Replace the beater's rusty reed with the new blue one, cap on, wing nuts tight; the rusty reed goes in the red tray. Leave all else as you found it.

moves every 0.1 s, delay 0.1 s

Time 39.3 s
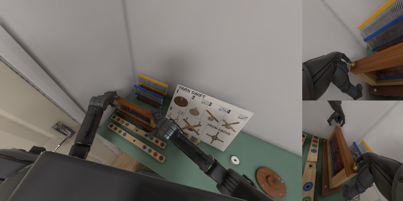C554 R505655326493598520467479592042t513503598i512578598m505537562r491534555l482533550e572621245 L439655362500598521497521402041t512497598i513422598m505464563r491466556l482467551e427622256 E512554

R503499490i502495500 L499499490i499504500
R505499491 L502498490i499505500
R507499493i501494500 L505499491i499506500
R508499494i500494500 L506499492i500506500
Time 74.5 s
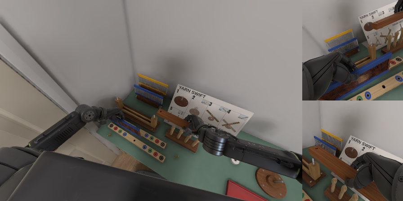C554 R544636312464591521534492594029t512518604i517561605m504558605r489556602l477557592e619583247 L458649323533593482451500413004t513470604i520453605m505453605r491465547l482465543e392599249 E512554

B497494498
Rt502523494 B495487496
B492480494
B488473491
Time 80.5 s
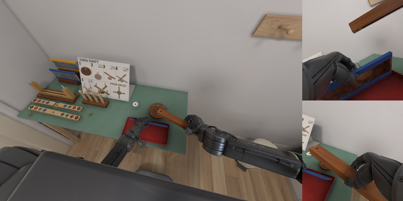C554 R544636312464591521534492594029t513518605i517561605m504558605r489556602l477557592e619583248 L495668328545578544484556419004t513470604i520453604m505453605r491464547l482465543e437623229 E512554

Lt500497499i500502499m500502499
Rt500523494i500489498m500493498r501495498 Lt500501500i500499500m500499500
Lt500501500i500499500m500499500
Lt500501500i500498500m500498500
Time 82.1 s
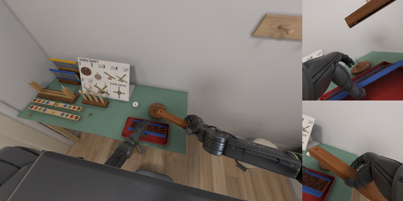C554 R544636312464591521534492594029t512518605i518561605m504559605r489556602l477557592e619583248 L494676323545578545484556419066t513506602i520427606m505427605r492467554l481467548e437623227 E512554

L498515493t499493501r500499501
Rt502523493 L498515494t499494501l500500501
L499514496t499496501
L499512498
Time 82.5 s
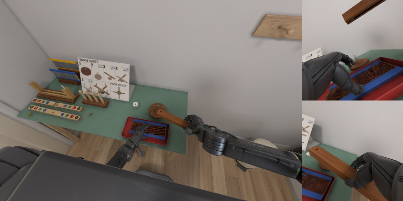C554 R544636312464591521534492594029t512518605i518561605m504559605r489556602l477557592e619583248 L494681320545577545484556419058t513498604i520427606m505427605r492466555l482467549e437623228 E512554

L500508500
hold
L499502498
L498500494
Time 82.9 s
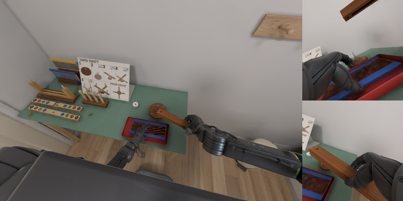C554 R544636312464591521534492594029t513518605i518561605m504559605r489556602l477557592e619583248 L494685320545577545484556419056t513496604i520427606m505427605r492466555l482467549e438624229 E512554

L497498492
L497496492
L498497494
hold
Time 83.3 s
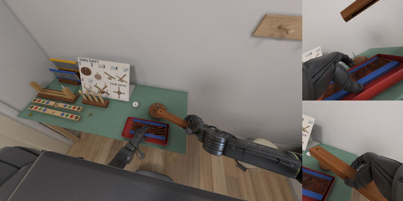C554 R544636312464591521534492594029t513518605i518561605m504559605r489556602l477557592e619583248 L493684318544578545484556419056t513496604i520427606m505427605r492466555l482467549e437623227 E512554

hold
hold
L499494499
L499488500t500496500i500501500m500503500
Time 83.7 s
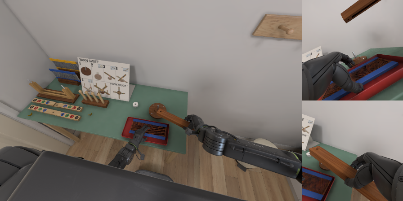C554 R544636312464591521534492594029t513518605i518561605m504559605r489556602l477557592e619583248 L493684317544578545484556419056t513496604i520427606m505427605r492466555l482467549e437623227 E512554

L500481501497500501500t500491500i500507500m500508500
L501476503492500502500t500487500i500510500m500512500
L501474505487500502500t500495500i500511500m500505500
L501474508483500502500t500497500i500505500m500505500
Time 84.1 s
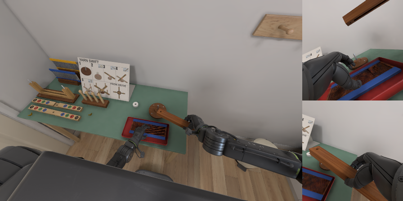C554 R544636312464591521534492594029t513518605i518561605m504559605r489556602l477557592e619583248 L493678318543581540483551416037t513486604i520435606m505436605r492466555l482467549e436622224 E512554

L501475509480500503500t500497500i500503500
L501476510478500503500t500501500m500501500
L501476510478500503500t500496499i500504499m500502499r500500499e498505522
L500477510478500503500t500499500i500501500m500501500r500500501e491505532
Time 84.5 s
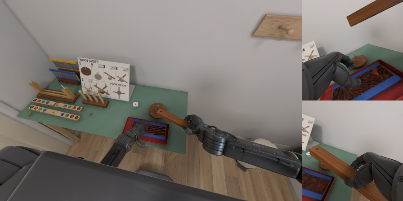C554 R544636312464591521534492594029t513518605i518561605m504559605r489556602l477557592e619583248 L494669321540590516482525405032t513484604i520440606m505439605r492466555l482467549e436623228 E512554

L495477509480501504500t500497500i500501500m500502500r500501500e481503538
L487477508482503504500t500500501i500498500m500499500r500500501
L472477506487507503500i500499500m500499500
L458476505492511501500
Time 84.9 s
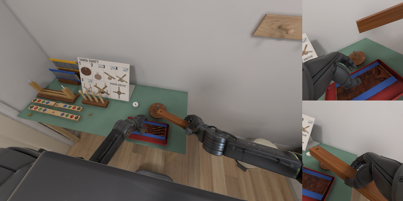C554 R544636312464591521534492594029t513518605i518561605m504559605r489556602l477557592e619583247 L492662323537593497479505402030t513482605i520440605m505440605r492466556l482467550e431624237 E512554

L447475504497513500500
L441475503499515500500r500500499
L441475503500515500500
L444477503500514500500
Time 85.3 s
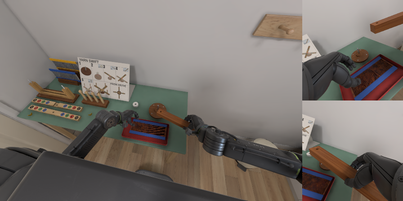C554 R544636312464591521534492594029t513518605i518561605m504559605r489556602l477557592e619583247 L474653325535593487464500407031t513483605i520439606m505439605r492466556l482467550e413616245 E512554

L456481503500511500500
L468486502500508500500
L483492500
hold
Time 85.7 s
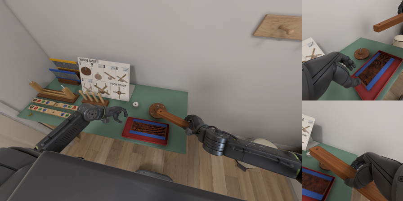C554 R545636312464591521534492594029t513518605i518561605m504559605r489556602l477557592e619583247 L459647325533593483453500412031t513483605i520439606m505439605r492466555l482467550e397604248 E512554

hold
hold
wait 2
B501502500
B502506502
